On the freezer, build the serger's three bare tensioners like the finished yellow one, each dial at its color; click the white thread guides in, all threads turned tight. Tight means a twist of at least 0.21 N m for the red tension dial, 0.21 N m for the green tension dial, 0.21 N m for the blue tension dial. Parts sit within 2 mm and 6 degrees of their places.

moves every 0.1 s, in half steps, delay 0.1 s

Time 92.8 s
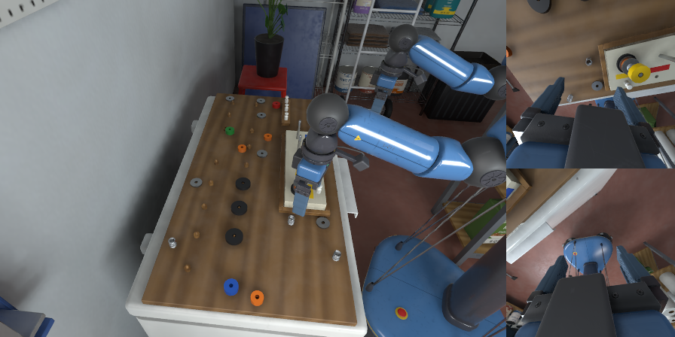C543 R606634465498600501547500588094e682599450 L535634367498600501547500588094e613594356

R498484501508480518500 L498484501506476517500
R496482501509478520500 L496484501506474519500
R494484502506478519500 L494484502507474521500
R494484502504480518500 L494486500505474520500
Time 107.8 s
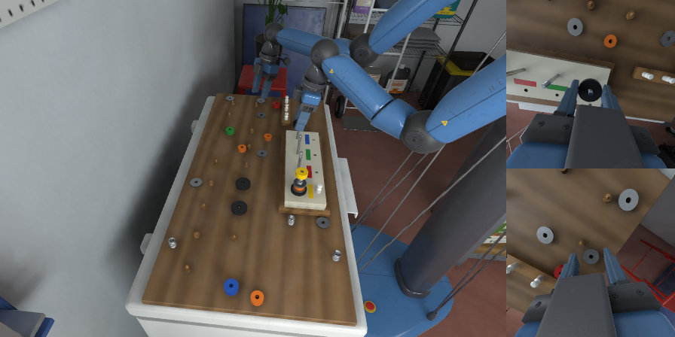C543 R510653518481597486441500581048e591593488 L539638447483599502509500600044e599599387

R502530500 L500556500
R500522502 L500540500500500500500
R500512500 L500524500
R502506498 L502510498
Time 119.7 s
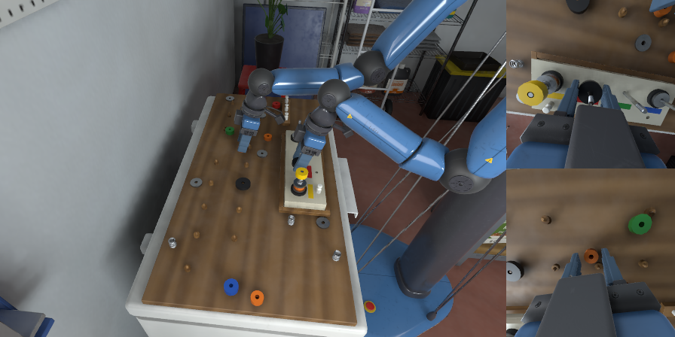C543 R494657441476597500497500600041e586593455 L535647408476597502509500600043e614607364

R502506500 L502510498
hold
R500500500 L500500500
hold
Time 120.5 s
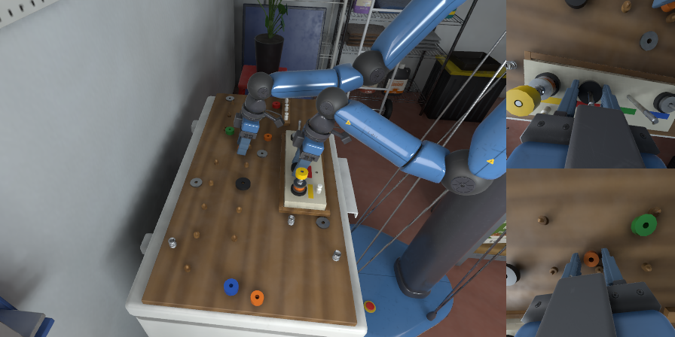C543 R494659441476597500497500600041e586593455 L535650408476597502510500600043e615607363

hold
hold
hold
hold
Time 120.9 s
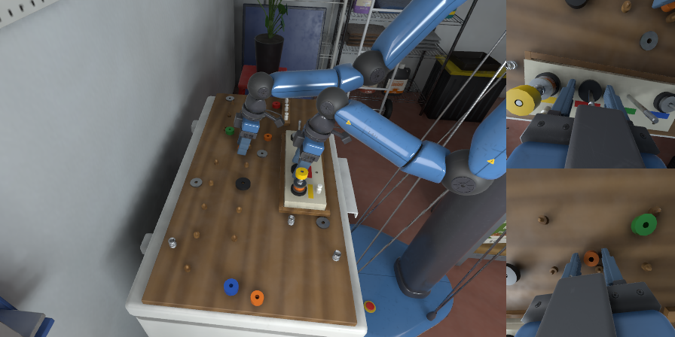C543 R494659441476597500497500600037e586593455 L535650408476597502510500600055e615607363

hold
hold
R500500500500500500494
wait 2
R500486502 L500472500
R500472502 L500442500
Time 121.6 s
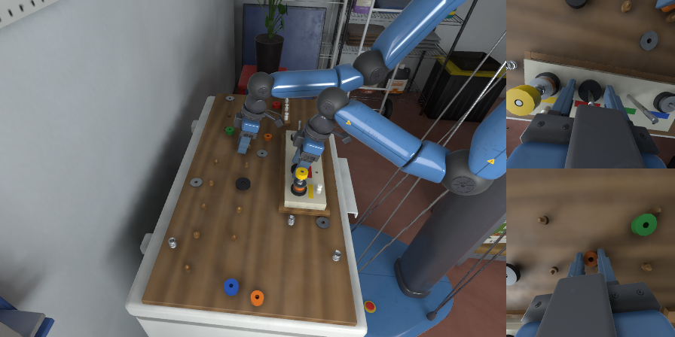C543 R494659441476597500497500600027e586593455 L535650408476597502510500600055e615607363

R502460500 L498422498
R506456501 L497416492
R522450502 L486426473
R542450506 L472446453
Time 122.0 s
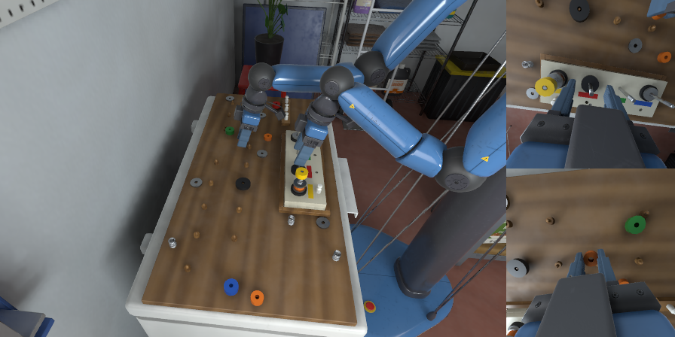C543 R494651441476597500497500600027e587594455 L535635407476597503510500600055e612607365

R566450508 L460478430500502498500
R583450510 L452504415500504500500
R595454511 L448522409500504500500
R597458511 L448530409498504500500
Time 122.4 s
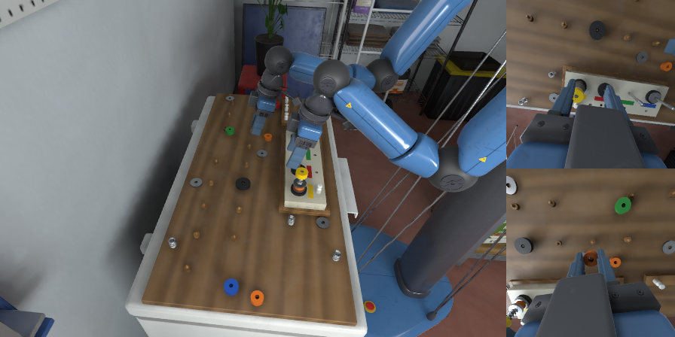C543 R507640443476597499497500600027e598600457 L526629393476597503511499599055e607606364

R597464513 L453542417
R595470513 L460550432500502502500
R585482512 L474544455500502502500
R571492511 L488532477
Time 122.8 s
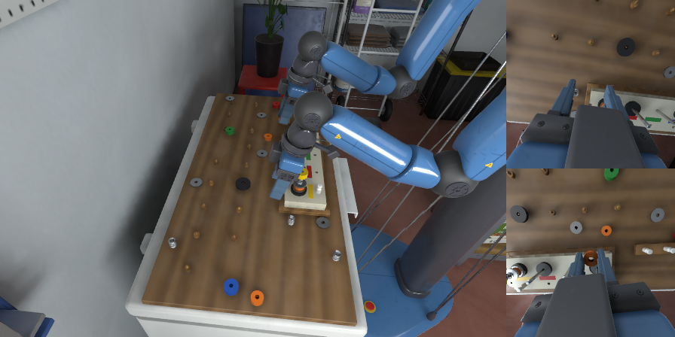C543 R528631446476597499497500600027e615606460 L516638375477597504514499599055e605606360

R548498506 L497518492
R524502502
R508504501
R502502500
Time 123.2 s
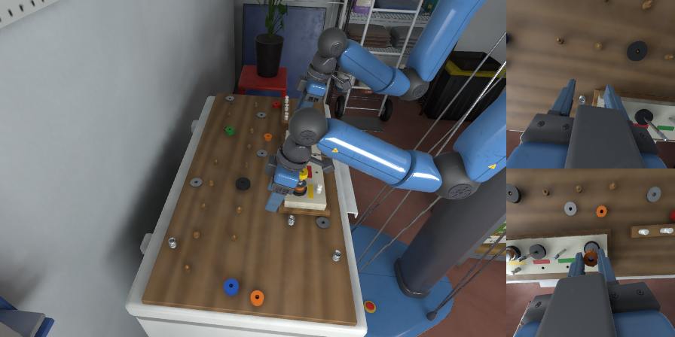C543 R539630447476597500497500600027e624608461 L515642372476597504514500599055e605606359

hold
hold
hold
R500502500
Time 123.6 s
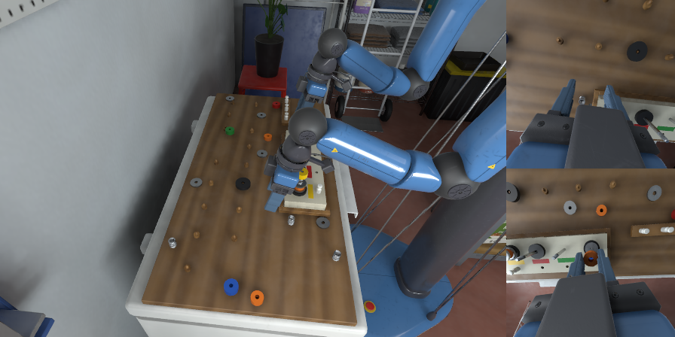C543 R539631447476597500497500600027e624608461 L514642372476597504514500599055e605606359

R498506500
R498510500
R500512500
R502510500
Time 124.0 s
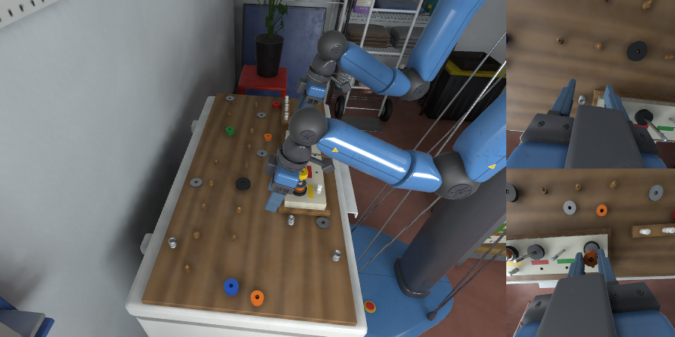C543 R539632447476597500497500600027e624608461 L514642372476597503514500599055e605606359

R500510500
hold
hold
hold
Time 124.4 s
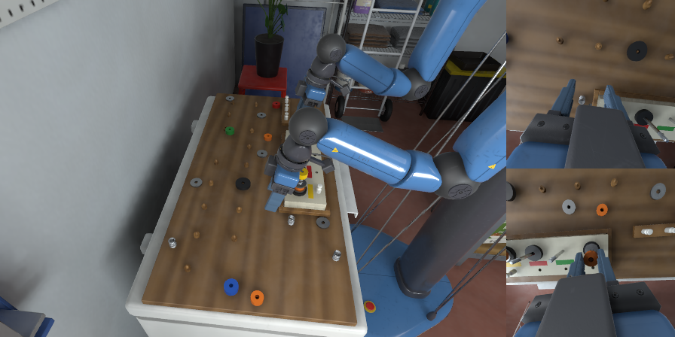C543 R539634447476597500497500600027e625608461 L514642372476597503514500599055e605606359

R500524500
R500548500
R500556500
R500550500
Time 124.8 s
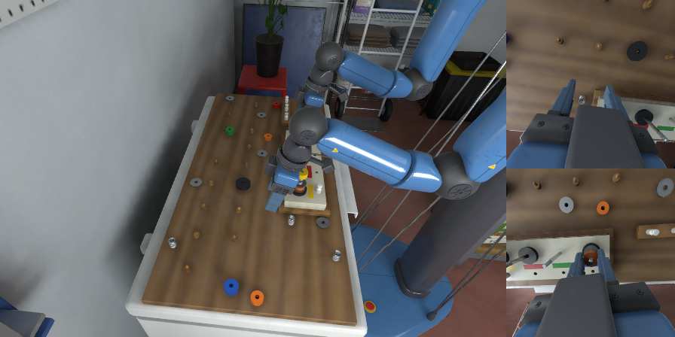C543 R539641447477597500497500600027e627608462 L514642372476597504514500599055e605606359

R502532500
R502514500500500500512
hold
R500500500
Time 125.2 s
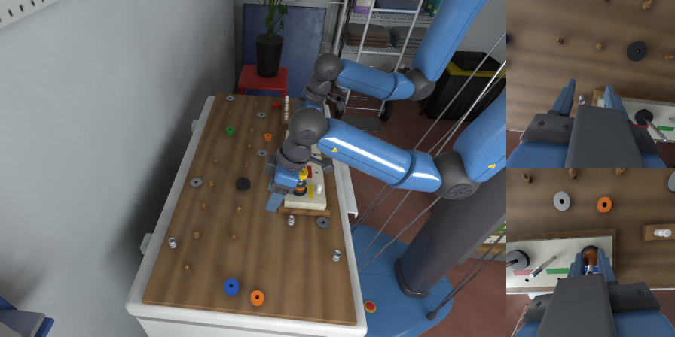C543 R539647447476597500497500600027e629608462 L514642372476597503514500599055e605606359

hold
hold
hold
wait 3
R500468500 L498502504
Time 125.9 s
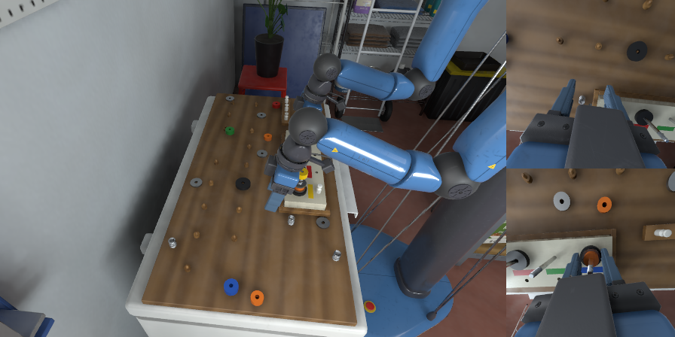C543 R539647447476597500497500600039e629608462 L514642372476597504514500599055e605606359

R500438502 L493504511
R493422509 L481506526500502500500
R486420521 L468508543500504500503
R474440542500502500500 L459510554500504500500
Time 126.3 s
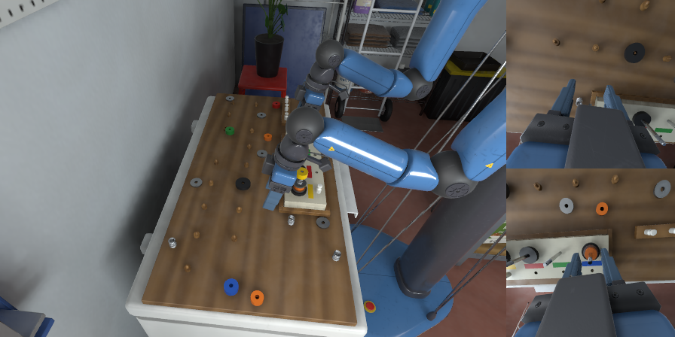C543 R538633448476597500497500600039e623607461 L512643376476597504515500599055e601605361

R460466563500506500509 L454512564500504500500
R451498576500506498500 L452512566500506500500
R446522581500506500500 L454512564500506500500
R444538583500506500500 L458510558500504500500
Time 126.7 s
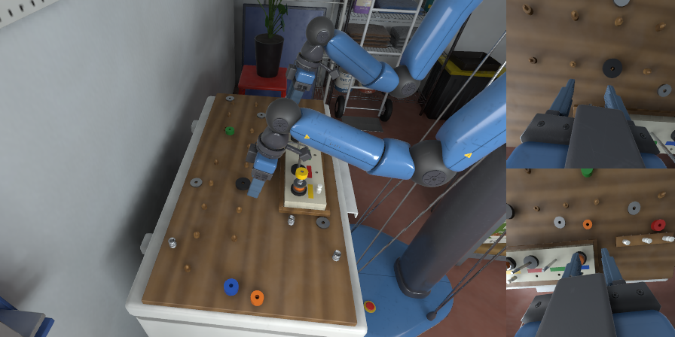C543 R531628460477597500500500600047e616606463 L503646388477597504518500598058e593602365

R446548583500506500500 L465506549
R446552583500506502500 L479504532502502502500
R448552582502508502500 L491504515
R453552572 L496502504500502500500
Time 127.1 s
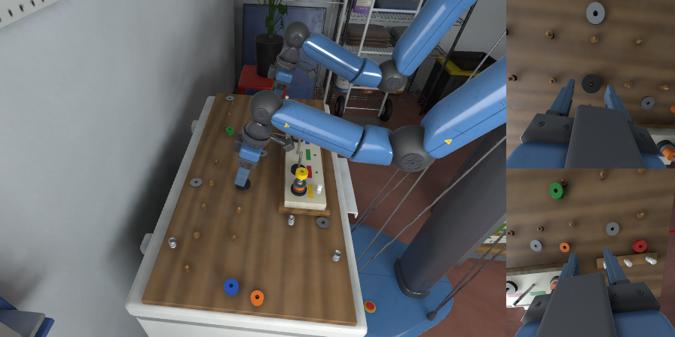C543 R519638479477597500505501600048e608604468 L495648399477597505520500598058e585597370

R460552561502504500500
R472544540500504502500 L502498500
R486530519
R497514506
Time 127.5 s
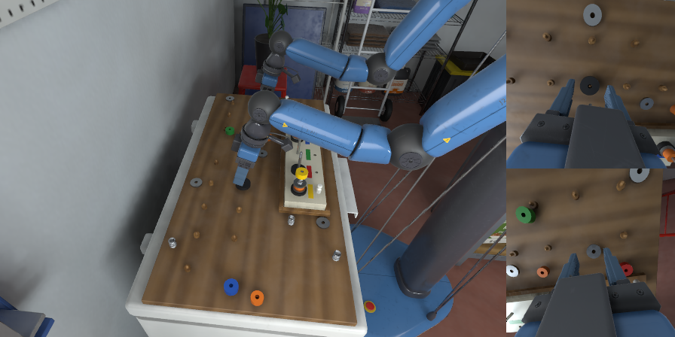C543 R510648492477597501509501600048e601601472 L495648399477597505521500598058e584597371

R502504500502500500500
hold
hold
L498508500
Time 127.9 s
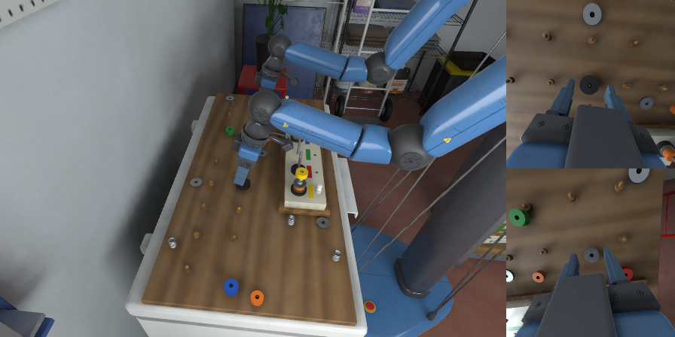C543 R510650493476597502509500600048e600601472 L495648399477597505521500598058e584597371

L498518500
L500524498
R500498500 L500528498
L500528498
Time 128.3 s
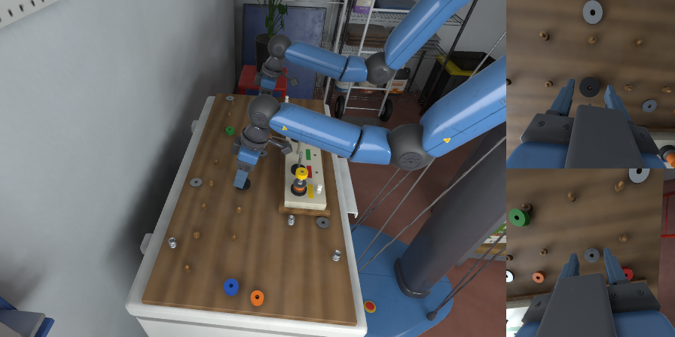C543 R509650493476597502509500600048e601601472 L495652399477597505521500598058e584597370

L500522500
R500500500 L500514500
L500506500
L502502500
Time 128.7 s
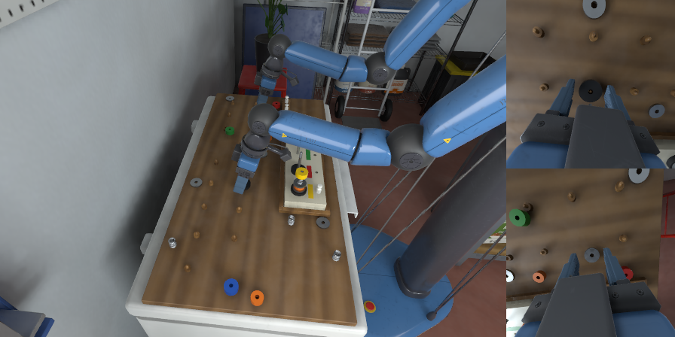C543 R509650493476597502509500600048e600601472 L495657399477597505521500598058e584597370

hold
hold
L500498500500500500479
hold
hold
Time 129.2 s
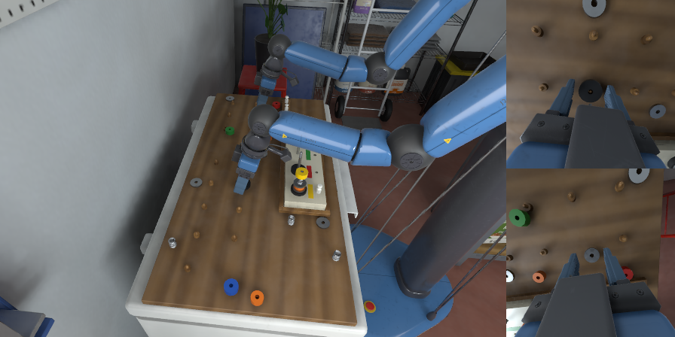C543 R509650493476597502509500600048e600601472 L495657399477597505521500598058e584597370

L500500500
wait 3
L500500500500500500493
L500500500500500500504
hold
hold
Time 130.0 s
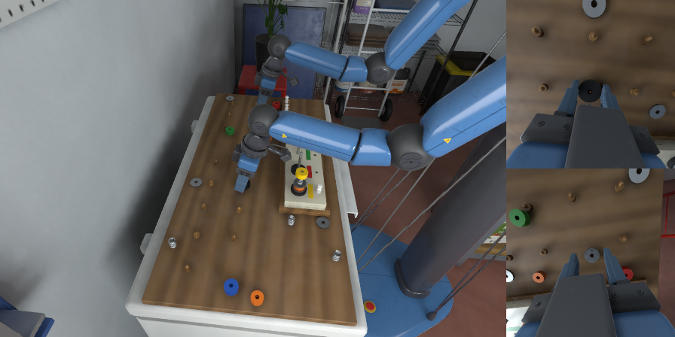C543 R509650493476597502509500600048e600601472 L495657399477597505521500598043e584597370

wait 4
L500486500
L500470500
L502456500
L506450503
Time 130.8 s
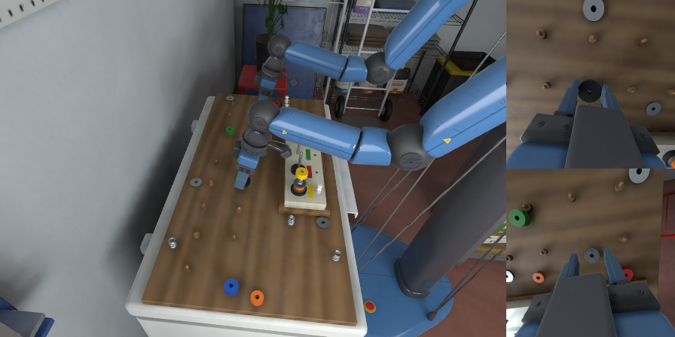C543 R509650493476597502509500600048e600601472 L495652399477597505521500598043e584597370

L519448512
L534448523
L557450539
L576454551
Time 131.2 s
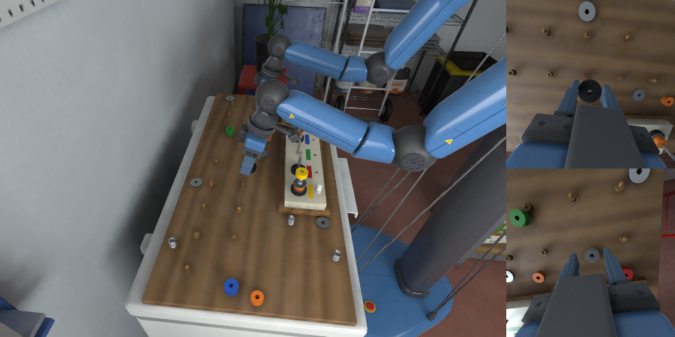C543 R509650493476597502509500600048e600601472 L500641403477597505521500598043e586598371

L587460558
L591468561
L591474561
L587478560
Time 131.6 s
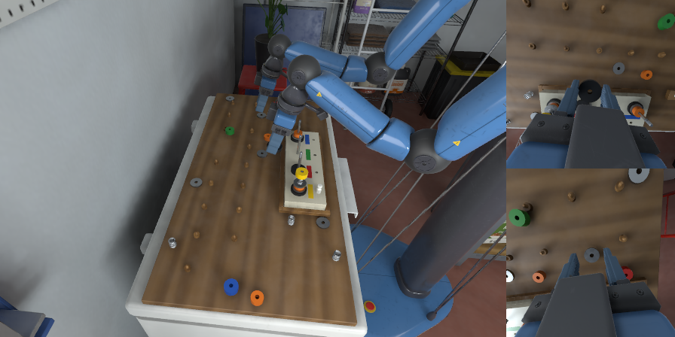C543 R509650493476597502509500600048e600601472 L519633416476597505521500598043e596602373

L579486556
L566494544
L543500530
L523504516
